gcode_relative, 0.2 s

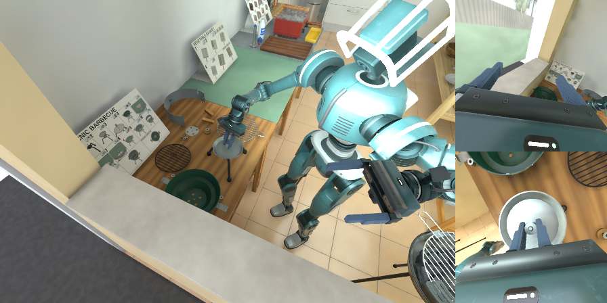R 472 -188 148, 34 20 -92, 52 -86 1, 21. L 394 320 530, 95 -30 -7, -30 -95 1, 110. Base. Camera 692 451 941, -20 -59 -78, -95 33 0

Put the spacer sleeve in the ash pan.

T1 G91 G1 X0.0 Y0.2 Z-11.3 A0.0 B0.0 C0.0 S0.1
